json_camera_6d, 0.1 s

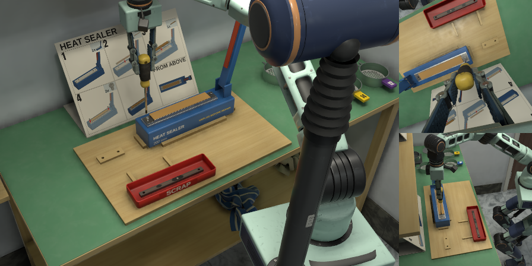R -153 -188 1362, -2 74 67, -90 28 -34, 31. Camera 1806, 2 -75 -66
{"arm": {"position": [-0.153, -0.188, 1.362], "rotation": [0.436, 0.611, -0.661, -0.900, 0.277, -0.337], "gripper": 0.031}}

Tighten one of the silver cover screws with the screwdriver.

{"arm": {"position": [-0.152, -0.186, 1.363], "rotation": [0.435, 0.608, -0.664, -0.900, 0.276, -0.337], "gripper": 0.000}}
